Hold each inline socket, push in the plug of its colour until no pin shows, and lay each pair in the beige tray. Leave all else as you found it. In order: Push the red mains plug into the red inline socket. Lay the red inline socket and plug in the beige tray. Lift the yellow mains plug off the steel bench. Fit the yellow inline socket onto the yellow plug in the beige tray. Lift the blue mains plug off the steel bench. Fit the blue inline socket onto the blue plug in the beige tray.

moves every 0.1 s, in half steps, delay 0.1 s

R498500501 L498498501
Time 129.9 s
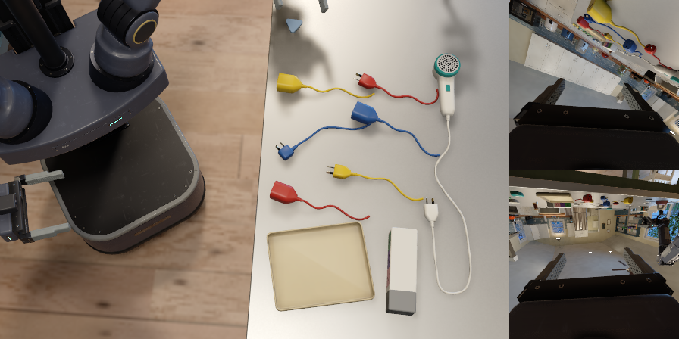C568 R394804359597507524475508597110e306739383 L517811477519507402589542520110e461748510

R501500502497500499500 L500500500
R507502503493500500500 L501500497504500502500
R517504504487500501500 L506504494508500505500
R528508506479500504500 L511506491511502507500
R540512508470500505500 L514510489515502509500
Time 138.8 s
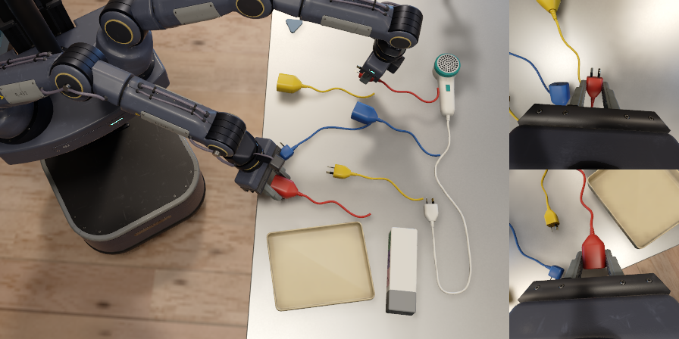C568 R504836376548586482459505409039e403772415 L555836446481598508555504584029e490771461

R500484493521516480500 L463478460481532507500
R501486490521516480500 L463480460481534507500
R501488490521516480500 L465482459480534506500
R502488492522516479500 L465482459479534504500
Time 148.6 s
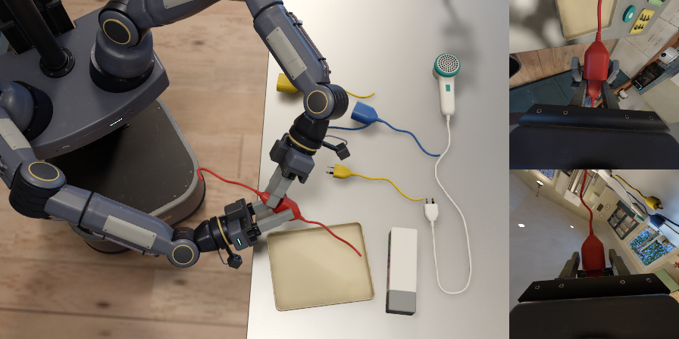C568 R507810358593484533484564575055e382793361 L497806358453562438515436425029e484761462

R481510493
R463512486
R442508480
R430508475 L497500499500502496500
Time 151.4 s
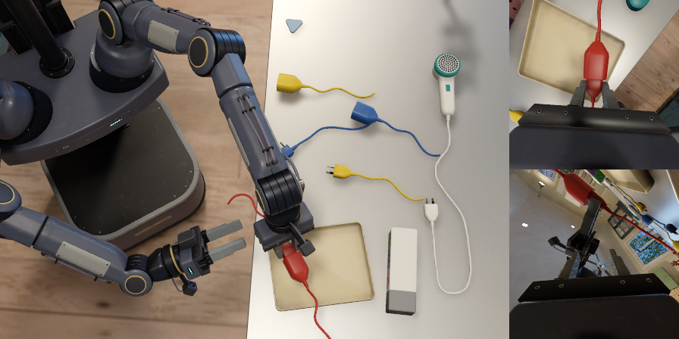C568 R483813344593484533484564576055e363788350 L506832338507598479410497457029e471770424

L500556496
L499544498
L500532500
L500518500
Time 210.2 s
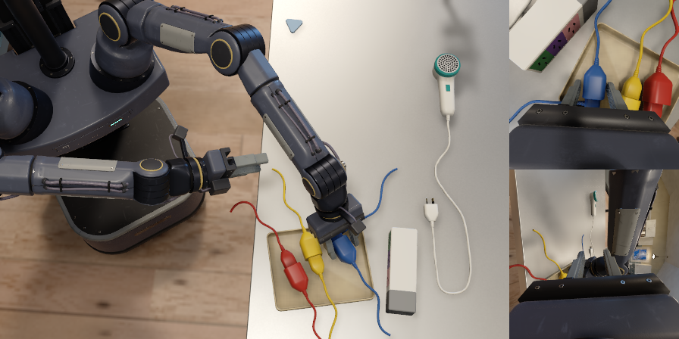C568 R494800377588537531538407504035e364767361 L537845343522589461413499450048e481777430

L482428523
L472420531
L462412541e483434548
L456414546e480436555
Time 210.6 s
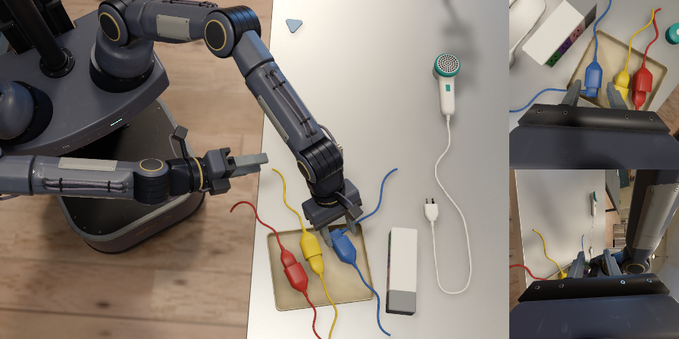C568 R494800377588537531538407504035e364767361 L534831347522589461414499450048e478767436

L454420548e476438553
L458432543e475448544
L467450530
L478470518
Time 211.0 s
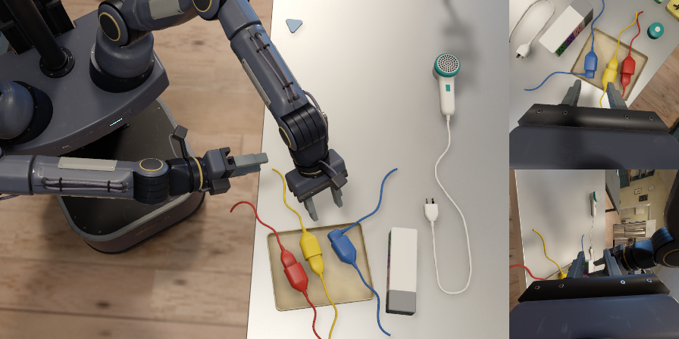C568 R494799377588537531538407504035e364767361 L525815357522589461414500450048e473753448

L486484509
hold
L498496501
hold
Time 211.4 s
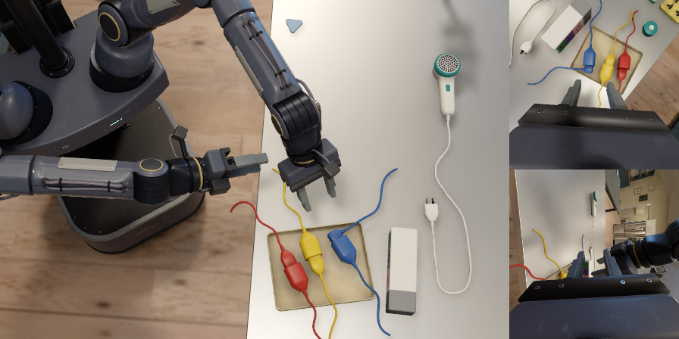C568 R494800377588537531538407504035e364767361 L522811359522589461414499450048e471750451

hold
hold
hold
hold
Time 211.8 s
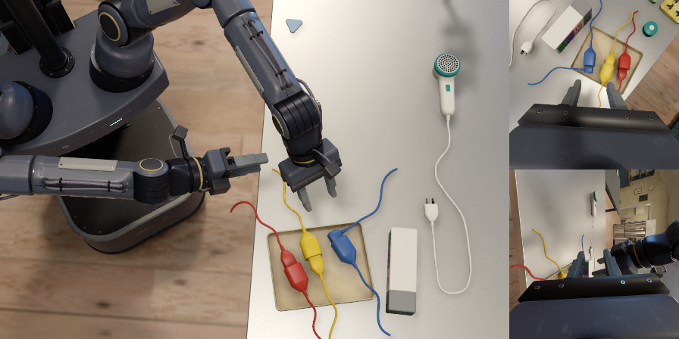C568 R494800377588537531538407504035e364767361 L523811359522589461414499450048e472751451

hold
hold
hold
hold
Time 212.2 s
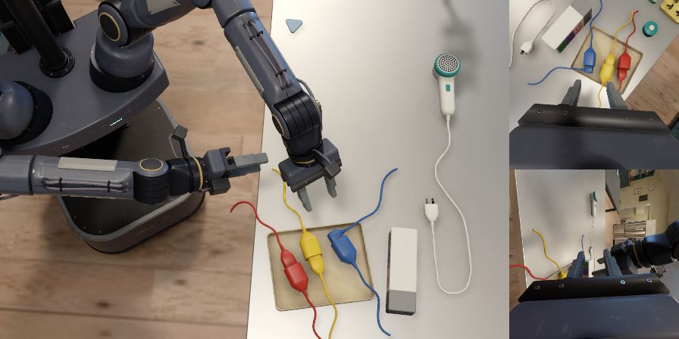C568 R494800377588537531538407504035e364767361 L523811359522589461414499450048e472751451

hold
hold
hold
hold
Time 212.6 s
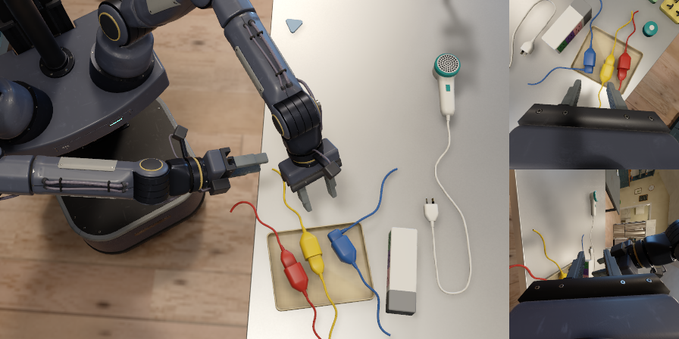C568 R494800377588537531538407504035e364767361 L523811359522589461414499450048e472751451

done
